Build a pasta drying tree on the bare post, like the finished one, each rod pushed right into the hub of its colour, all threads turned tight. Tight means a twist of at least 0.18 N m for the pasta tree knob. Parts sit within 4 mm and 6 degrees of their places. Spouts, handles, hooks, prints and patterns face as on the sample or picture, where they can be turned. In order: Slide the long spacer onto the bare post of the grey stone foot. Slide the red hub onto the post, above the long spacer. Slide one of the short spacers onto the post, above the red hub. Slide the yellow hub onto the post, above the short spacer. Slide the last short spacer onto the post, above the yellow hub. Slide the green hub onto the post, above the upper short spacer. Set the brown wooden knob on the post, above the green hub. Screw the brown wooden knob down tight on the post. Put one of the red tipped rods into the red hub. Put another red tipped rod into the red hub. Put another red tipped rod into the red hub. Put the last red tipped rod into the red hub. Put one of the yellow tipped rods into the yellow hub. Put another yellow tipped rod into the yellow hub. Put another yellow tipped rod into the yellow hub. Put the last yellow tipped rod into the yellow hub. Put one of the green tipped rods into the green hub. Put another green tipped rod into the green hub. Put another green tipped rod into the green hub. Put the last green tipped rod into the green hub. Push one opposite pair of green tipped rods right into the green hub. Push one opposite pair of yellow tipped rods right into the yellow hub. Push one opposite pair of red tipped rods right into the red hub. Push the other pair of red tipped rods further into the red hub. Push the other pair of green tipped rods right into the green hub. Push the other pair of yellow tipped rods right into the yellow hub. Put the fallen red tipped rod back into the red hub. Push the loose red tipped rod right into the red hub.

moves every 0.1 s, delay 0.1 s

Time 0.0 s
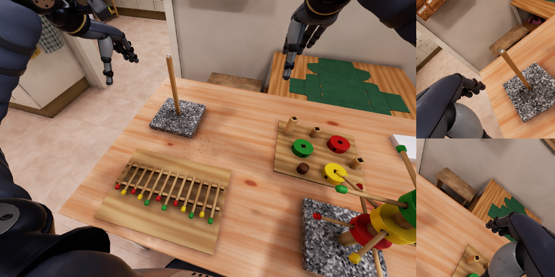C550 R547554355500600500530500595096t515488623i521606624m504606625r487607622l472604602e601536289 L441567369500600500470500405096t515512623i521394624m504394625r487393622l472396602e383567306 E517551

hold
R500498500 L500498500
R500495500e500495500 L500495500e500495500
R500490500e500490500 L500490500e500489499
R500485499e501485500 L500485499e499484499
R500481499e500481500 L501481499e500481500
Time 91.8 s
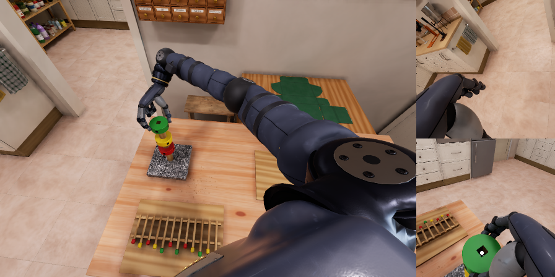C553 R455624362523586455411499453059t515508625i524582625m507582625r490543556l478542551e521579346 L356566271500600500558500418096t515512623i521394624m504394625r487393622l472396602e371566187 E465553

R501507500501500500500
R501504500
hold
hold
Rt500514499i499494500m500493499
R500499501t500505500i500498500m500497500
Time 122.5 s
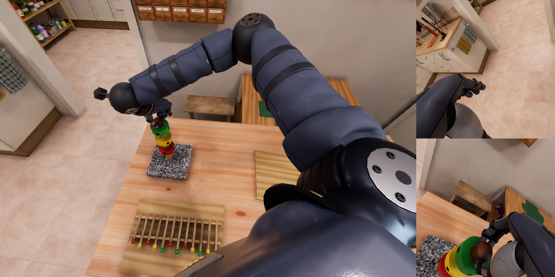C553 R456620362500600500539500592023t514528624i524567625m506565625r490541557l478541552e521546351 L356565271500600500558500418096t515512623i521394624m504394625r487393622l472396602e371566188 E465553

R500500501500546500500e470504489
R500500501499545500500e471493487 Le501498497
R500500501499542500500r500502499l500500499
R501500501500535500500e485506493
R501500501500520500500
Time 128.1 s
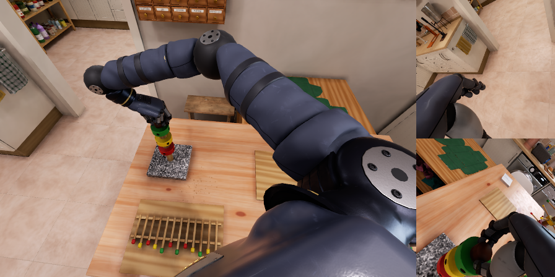C553 R456621361501600500599499514023t515527624i525565625m506565626r490542556l478541551e504550344 L356566271500600500558500418096t515512623i521394624m504394625r487393622l472396602e371566187 E465553

Rt502516496i498492498m500493497r500499500
R501499500t499500500i500499500m500500501
R501499501t500499500i500501500m500501500l500499500
R501499501500498500500t500498500i500503500m500503500
R500500501500486500500t500497499i500504499m500504499
R500501500500472501500t500495500i500506500m500507500r500499502l501500501
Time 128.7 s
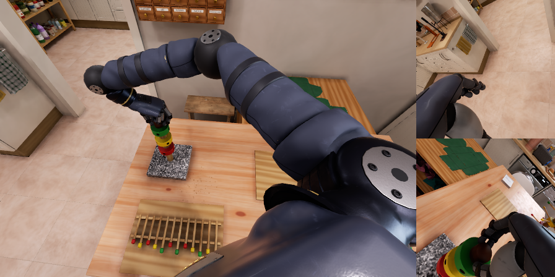C553 R456620362501600500598499519029t515524624i525568625m507567626r490542556l478541551e504550345 L356566271500600500558500418096t515512623i521394624m504394625r487393622l472396602e371566187 E465553

R501501500500462501500t500496500i499504500m500505500r500499504l501498503e515486507
R501500500500457500500t500498500l501499505
R501500500500455500500i499501500r500499506l500499503e523483508
R500500500500455500500t500501500l500500502
R500499500500455500500r500499504l500500502
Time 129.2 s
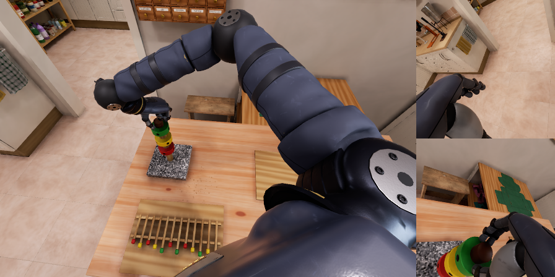C553 R456621362500600500564500576037t515520624i524572625m507573626r490541561l478539555e513543348 L356566271500600500558500418096t515512623i521394624m504394625r487393622l472396602e371566187 E465553

R500499500500455500500e534487508
R500500500500455500500r500500502
R500500500499455501500l501500502e537490505
R501500500499455501500
R501499500500454500500
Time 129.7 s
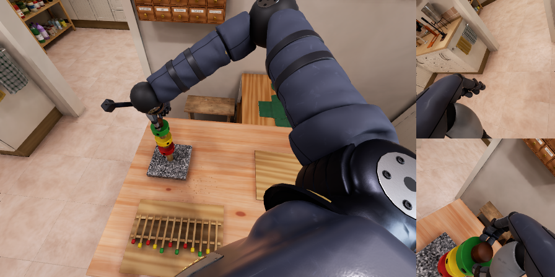C553 R455621362500600500483501599037t515521624i524573625m507573626r490540565l478539558e531537352 L356566271500600500558500418096t515512623i521394624m504394625r487393622l472396602e371566187 E465553

R500500501500454500500m500500499l500500501
R500500501499456501500e534506501
R500500501499460501500e526507500
R500500501500466501500e516504499
R500500502500480501500
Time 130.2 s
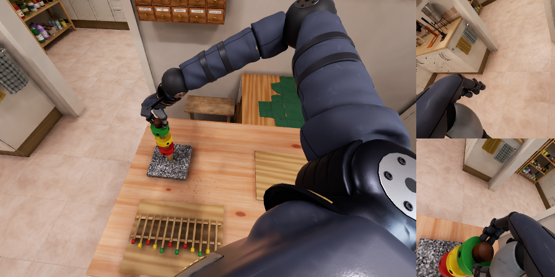C553 R455621361501600500415501553037t515521624i524573625m507573625r490540566l479539559e549538352 L356566271500600500558500418096t515512623i521394624m504394625r487393622l472396602e371566187 E465553

hold
hold
hold
Rt500504500i500496500m500496500
R501500501500503500500t500512500i500488500m500489500
R501500500500515499500m500489500
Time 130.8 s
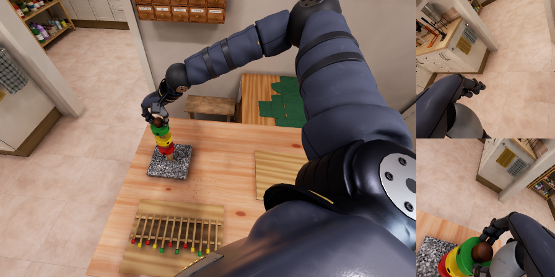C553 R456620362500600500407500537035t515522624i524572625m507572625r490540566l479539559e551538352 L356566271500600500558500418096t515512623i521394624m504394625r487393622l472396602e371566187 E465553

R500500499500528499500t501506499i499497499m500498499
R500501499500538500500t503516495i498493497m499495497r500500498l500500498
R501501499501544500500t505528489i498488495m499489494r500500497
R500500500501546500500t505528489i498486496m499488495l501500497e466504501
R499500500500546500500t504529489i498483495m500486495r500500497
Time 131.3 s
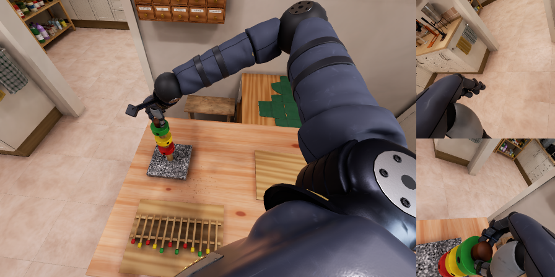C553 R456620362500600499433501575024t514528624i524568625m506567625r490540565l479539558e545542353 L356566271500600500558500418096t515512623i521394624m504394625r487393622l472396602e371566187 E465553

R499500501500546500500r500500497l501501498
R499500501500546499500i497483495r500500497l501500498e458505495
R500500500500546499500r500500497l500500498
R500500500500546500500
R500500501500546500500t505530488r500501497l500500498
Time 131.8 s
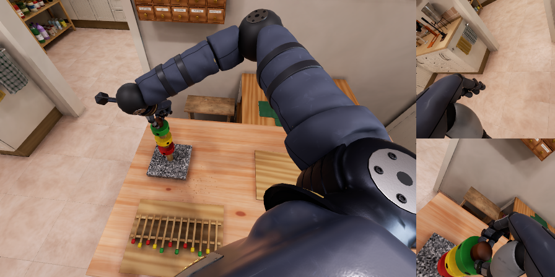C553 R456620362500600500523500597023t514528624i524567625m507565624r491540560l479540555e525545352 L356566271500600500558500418096t515512623i521394624m504394625r487393622l472396602e371566187 E465553

R500500501500546499500e469509490
R500501500500546499500e469499488
R500501501500545500500r499501499l500501499e471494488 Le500500500
R500500501500541500500
R501500501500535500500
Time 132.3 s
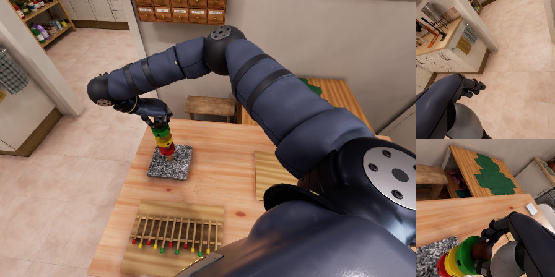C553 R456622361500600500585500553023t514528624i524567625m507565624r491541557l479540553e508549346 L356567271500600500558500418096t515512623i521394624m504394625r487393622l472396602e372567187 E465553

R501500501500520500500r500502499l500501499
R501500501500506500500
R501500501500501501500
hold
hold
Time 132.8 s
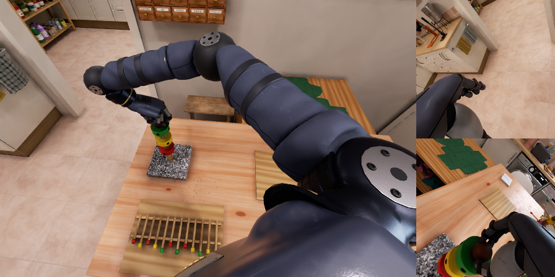C553 R455621362500600500599499514023t514528624i524566625m507565624r490543556l478541551e504551345 L356566271500600500558500418096t515512623i521394624m504394625r487393622l472396602e371566187 E465553

Rt504523492i498488496m499491496
R501499501t501508498i499496499m500497499
R502498501500500500500t500499500i500501500m500501500
R502498501500498500500t500498500i500502500m501502500
R502500501500485500500t500498500i500504500m500504500e505490502
R501501501500469500500t501498500i500505500m500505500
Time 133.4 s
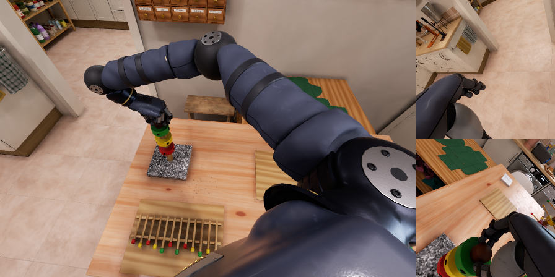C553 R456620362500600500599500514027t513524624i524567625m506566625r490543556l478541551e505551345 L356566271500600500558500418096t515512623i521394624m504394625r487393622l472396602e371566187 E465553

R501501501500458500500t501496500i500504500m500505501r500498504l500500503
R500501500500452500500t501496500r500499503l500499503
R500500500500450500500t501498500r500498507l501498506e526483509
R500500500500450500500
R500499500499451500500t500501500r500500504l500500503e535485509
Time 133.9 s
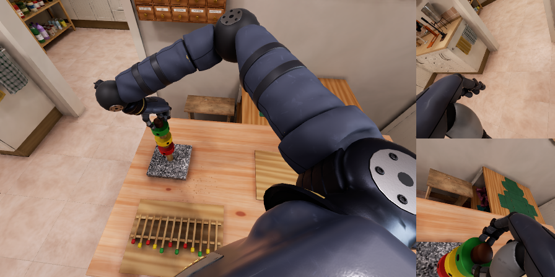C553 R456621362500600500552499585037t515520624i524573625m507572625r490541561l478540556e514543348 L356566271500600500558500418096t515512623i521394624m504394625r487393622l472396602e371566187 E465553

R500500500499451500500r500500502l500500502
R500500500500450500500r500500502e541490507
R500500499500450500500
R500499500500451501500l500500501e542495503
R501500500499451501500r500500501
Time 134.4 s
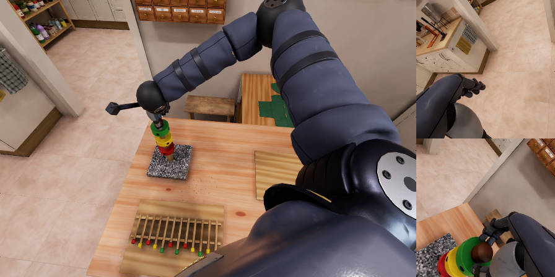C553 R455621362501600500460500592037t515521624i524573625m507572625r490541565l478539559e534537352 L356566271500600500558500418096t515512623i521394624m504394625r487393622l472396602e371566187 E465553

R500500500499455500500e533503500
R500500501500463501500
R499499502500479501500
hold
R500500500500499500500
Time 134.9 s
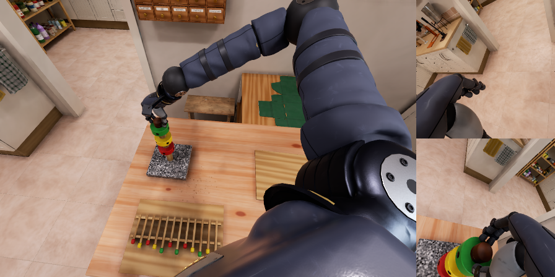C553 R455620362500600500414500551037t515521624i524573625m507572625r490541566l478540559e549536352 L356565271500600500558500418096t515512623i521394624m504394625r487393622l472396602e371566187 E465553

hold
hold
hold
hold
R500501500t500509500i499491500m500491500
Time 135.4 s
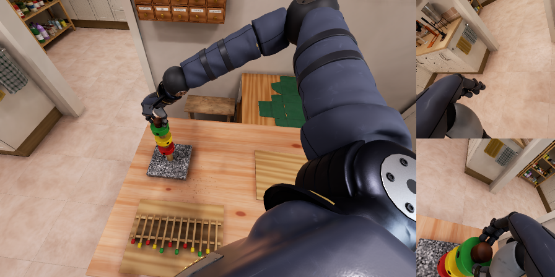C553 R455620362500600500413500550037t515521624i524573625m507572625r490541566l478540559e549536352 L356565271500600500558500418096t515512623i521394624m504394625r487393622l472396602e371566187 E465553

R501501500t500504500i499498500m500498500
Rt501513497i499493499m499493498r500500498l501500499
R501500500499503500500t500505499i500497499m500497499r500499500l501500500
R501500500499515500500t501515496i499490498m500491497r500500498l501500498
R500500500500529500500t502525492i498484496m500486495r500500497l500500497
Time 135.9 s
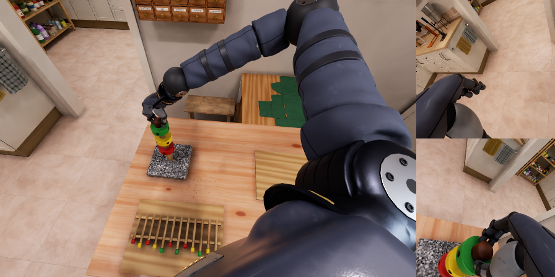C553 R456621362500600499416500554026t515527624i524568625m506567625r490540565l479540559e549537352 L356566271500600500558500418096t515512623i521394624m504394625r487393622l472396602e371566187 E465553

R500500499500540500500t503529489i498483495m499485494e477506502
R500500499500545499500t503530489i498483495m499485494r500500497l500500498
R500500499500547499500t504529489r500500497l501501498
R500500500500548500500l501501498e459505497
R500500500500548500500r500500497l500501498
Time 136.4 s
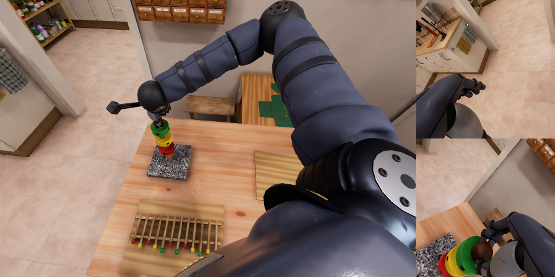C553 R456621362500600499480501598023t514528624i525566625m506566625r490540561l479540555e537541353 L356566271500600500558500418096t515512623i521394624m504394625r487393622l472396602e371566187 E465553

R500500500500548499500
R500500500500548499500t505530489r500501497l500500498e463511492
R500500500500548499500
R500500500500547499500l500501498e468514490
R501500500500546499500r499501499e471507489
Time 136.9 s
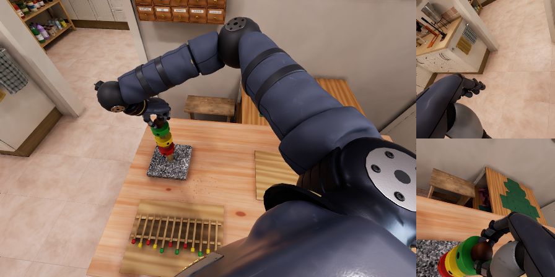C553 R456621362500600499565500576023t514527624i525566625m506565625r491541557l479541552e516547350 L356566271500600500558500418096t515512623i521394624m504394625r487393622l472396602e371566187 E465553

R501501500500542500500e474498489
R500500500500535500500e479495490
R501500500500521500500m499487495r500502499
hold
hold
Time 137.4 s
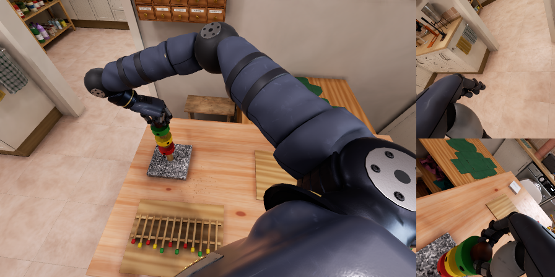C553 R456621362500600500597500525023t515527624i525566625m506565625r490543556l478542551e505547345 L356566271500600500558500418096t515512623i521394624m504394625r487393622l472396602e371566187 E465553

hold
Rt503523492i497488496m500490496
R501499501t501508498i499496499m500497499
Rt500499500i500501500m500501500
R501498501500499500500t500498500i501502500m500502500
R501499501500487500500t500498500i500503500m500504500
R501501501500472500500t500497500i500504500m500504500
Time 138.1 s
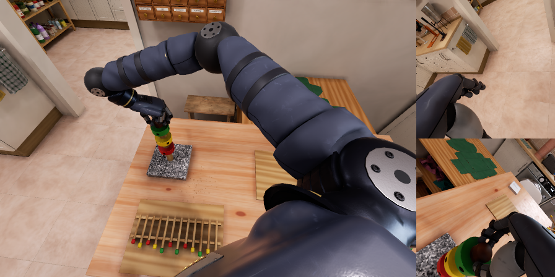C553 R456620362500600499596500526027t515524624i525567626m505566625r490543556l478542551e505547345 L356566271500600500558500418096t515512623i521394624m504394625r487393622l472396602e371566187 E465553

R501501500500462500500t500495500i499505500m500505500r500498504l501498502
R500501499500457501500m501504500l501497503e520483507
R500500500500455501500t500499500r500498507l501498506
R500499500500454500500r500500504l500499505
R500500500500454500500r500500502e529486507
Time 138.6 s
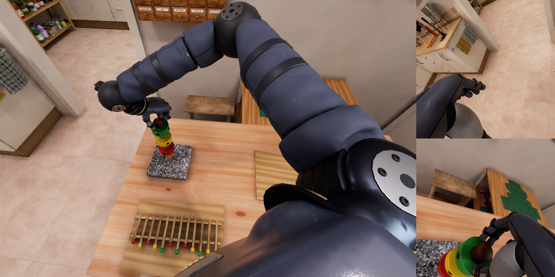C553 R456621362500600499549501587038t515520624i524573626m506572625r490541561l479539556e514540348 L356566271500600500558500418096t515512623i521394624m504394625r487393622l472396602e371566187 E465553

R500500500500455501500r500500502l500500502
R500500500500455501500l500500502
R501500500500455500500r500500502e537494505
R501500500500455500500r500500502e542502505
R500500500500455501500
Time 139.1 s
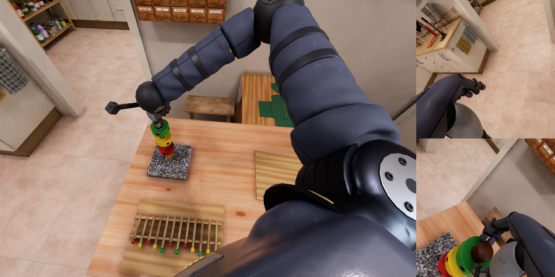C553 R455621362501600500464501593037t515520624i524573626m506573625r490541564l478539559e533535352 L356566271500600500558500418096t515512623i521394624m504394625r487393622l472396602e371566187 E465553

R500500500500455501500r500499501
R501500500499456500500
R500499501499462500500e517498499
R499499502500468501500
R499500501500479501500
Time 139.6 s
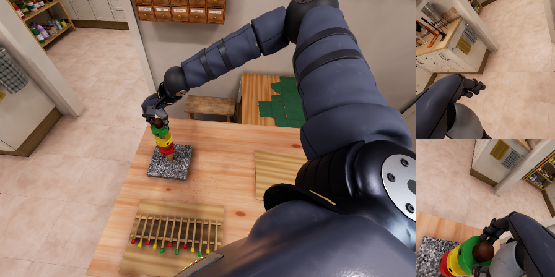C553 R456621361501600499408501540037t515520624i524573626m506573625r490540566l478539559e549536352 L356566271500600500558500418096t515512623i521394624m504394625r487393622l472396602e371566187 E465553

R500499502500491501500
hold
R500500500
hold
Rt500501500i500499500
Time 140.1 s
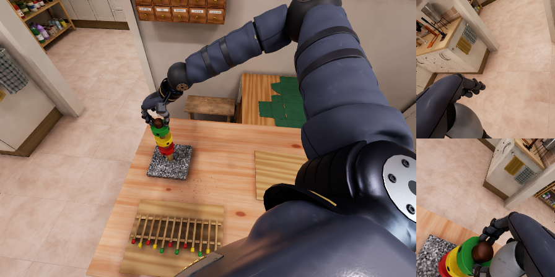C553 R456621362500600500404500527037t515520624i524573626m506573625r490540566l478539559e549535352 L356566271500600500558500418096t515512623i521394624m504394625r487393622l472396602e371566187 E465553

Rt500510500i500490500m500491500
R501500501t500504500i500498500m500499500e503503500
Rt501514497i499493498m500494498r500500498l501501498e503504500
Rt500505499i499496499m500497499r499500500l501500500
R500499500500508500500t501515496i499489498m499491498r500500498l500500499e504506501
